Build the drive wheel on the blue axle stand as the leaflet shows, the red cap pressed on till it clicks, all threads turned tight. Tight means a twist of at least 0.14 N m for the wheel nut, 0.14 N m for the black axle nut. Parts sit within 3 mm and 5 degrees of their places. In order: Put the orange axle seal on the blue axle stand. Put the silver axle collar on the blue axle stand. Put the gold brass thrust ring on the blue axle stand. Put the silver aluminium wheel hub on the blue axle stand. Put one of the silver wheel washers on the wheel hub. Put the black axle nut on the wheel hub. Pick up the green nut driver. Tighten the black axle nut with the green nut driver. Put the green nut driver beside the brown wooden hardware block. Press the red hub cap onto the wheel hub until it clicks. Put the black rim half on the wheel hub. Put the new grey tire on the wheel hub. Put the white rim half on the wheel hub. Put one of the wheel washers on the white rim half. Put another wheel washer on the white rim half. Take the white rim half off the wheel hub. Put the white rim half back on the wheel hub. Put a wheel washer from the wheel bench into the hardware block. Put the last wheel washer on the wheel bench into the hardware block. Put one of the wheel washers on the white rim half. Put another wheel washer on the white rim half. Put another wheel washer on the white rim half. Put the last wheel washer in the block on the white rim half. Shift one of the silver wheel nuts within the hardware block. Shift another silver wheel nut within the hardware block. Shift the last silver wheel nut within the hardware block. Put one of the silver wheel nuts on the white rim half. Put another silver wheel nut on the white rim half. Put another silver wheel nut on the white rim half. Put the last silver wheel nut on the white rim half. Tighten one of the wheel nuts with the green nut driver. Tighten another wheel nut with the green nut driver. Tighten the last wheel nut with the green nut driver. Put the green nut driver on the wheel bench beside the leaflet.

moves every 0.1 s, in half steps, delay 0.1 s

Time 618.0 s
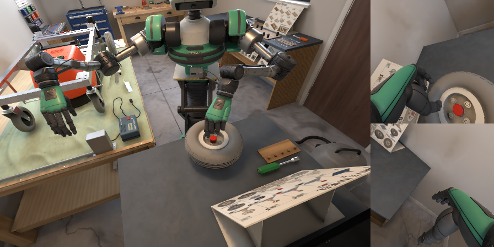C543 R387599367501600500539500408095t515492624i521602626m504602625r488603622l473600604e393586461 L519619366500600500549501587029t515483624i515422625m506456574r490460566l478461560e600591433

L600522475500468500500
L600524475500468498500
L600526477500468498500
L598532477500468500500
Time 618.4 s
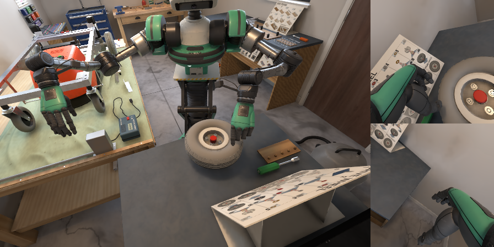C543 R387599367500600500539500408095t515492624i521602626m504602625r488603622l473600604e392586461 L539624360500600500528500596029t515483624i515422625m506456574r490460566l478461560e608591440

L592542479500466500500
L586554479500466500500
L578564481500466500500
R500500500 L570574483500466500500e504512512
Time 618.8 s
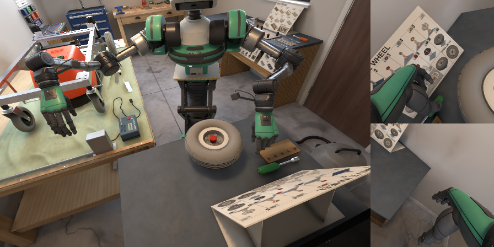C543 R387599367500600500539500408095t515492624i521602626m504602625r488603622l473600604e392586461 L558632354500600500504500600029t515483624i515422625m506456574r490460566l478461560e613592445

L560578487500468498500
L550574487500472498500
L536560492500480500500
L524540494500486500500
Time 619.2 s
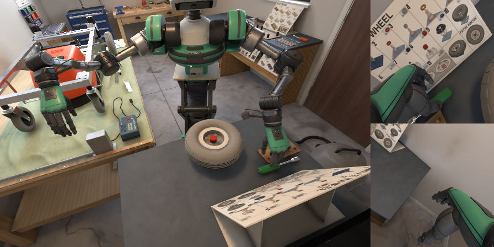C543 R387599367500600500539500408095t515492624i521602626m504602625r488603622l473600604e393586461 L571648350500600500482500598029t515483624i515422625m506456574r490460566l478461560e613595447

L512520498
hold
hold
L500498500500498500500
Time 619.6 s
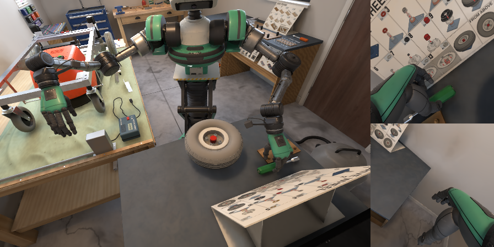C543 R387599367500600500539500408095t515492624i521602626m504602625r488603622l473600604e393586461 L575653349500600500475500597029t515483624i515422625m506456574r490460566l478461560e612597447

hold
hold
L492516500498498500500
L486532500498494500500
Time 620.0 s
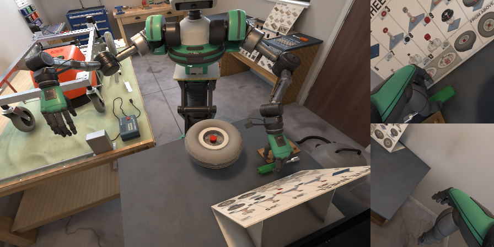C543 R387599367500600500539500408095t515492624i521602626m504602625r488603622l473600604e393586461 L575653349500600500474500597029t515483624i515422625m506456574r490460566l478461560e612597447

L488544500
L494542498500496498500
L498536500
L500528502
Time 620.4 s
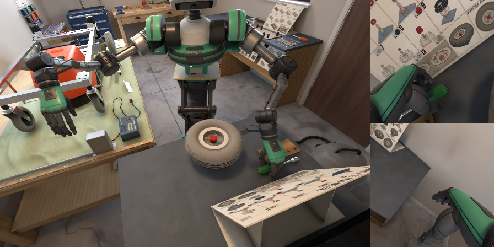C543 R387599367500600500539500408095t515492624i521602626m504602625r488603622l473600604e393586461 L572662349500600500471500596029t515483624i515422625m506456574r490460566l478461560e609601446

L500514502
hold
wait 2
Lt500496500i500502500
L500500500t500494500i500505500
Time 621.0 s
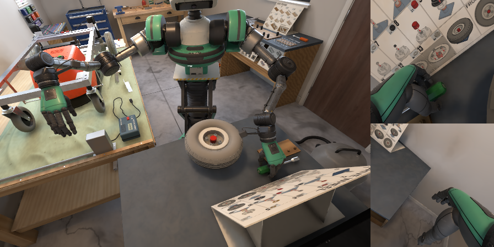C543 R387599367500600500539500408095t515492624i521602626m504602625r488603622l473600604e393586461 L572665349501600500471501596029t515483624i515422625m506456574r490460566l478461560e608602446

hold
Lt500496500i500504500
Lt500496500i500504500
Lt500496500i500504500
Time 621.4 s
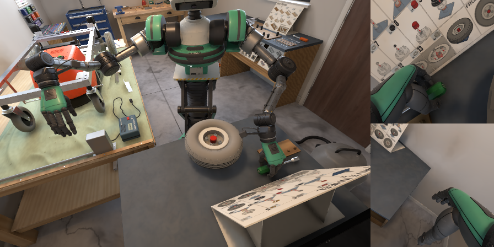C543 R387599367500600500539500408095t515492624i521602626m504602625r488603622l473600604e393586461 L572665349501600500471501596021t515478624i516427625m506456574r490460566l478461560e608602446

Lt499501500i499504500
Li499504500
Lt500502500i500505500
Li500505500
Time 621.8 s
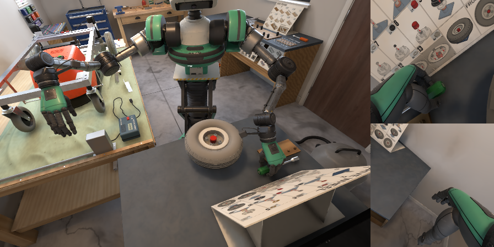C543 R387599367500600500539500408095t515492624i521602626m504602625r488603622l473600604e393586461 L572665349501600500471501596018t515477624i515431625m506456574r490460566l478461560e608602446

Lt500498500i500502500
Lt500496499i500502499m500500499r500500499l501499499
Lt500495499i500503499m501500498r500500498l501499498
Lm501500497
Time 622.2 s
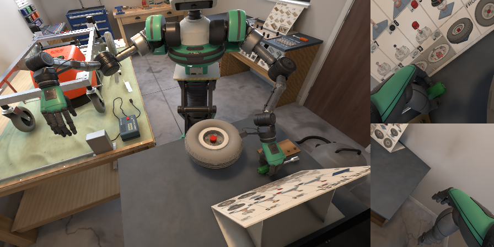C543 R387599367500600500539500408095t515492624i521602626m504602625r488603622l473600604e393586461 L572665349501600500471501596017t515477624i515434626m506456574r490460566l479461560e608602446

Lr500500498l500500498
hold
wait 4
L500494500
L500490500502500496500
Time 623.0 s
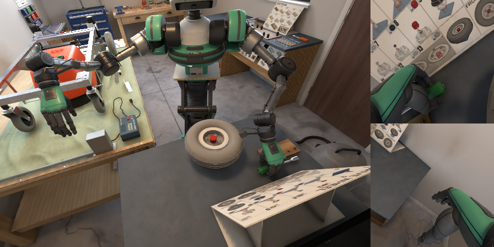C543 R387599367500600500539500408095t515492624i521602626m504602625r488603622l473600604e393586461 L572665349501600500471501596016t515476624i515434625m507456571r490460563l479461557e608602446

L500482500
L500476500502500494500
L504464502
L508452504502500494500e512476498
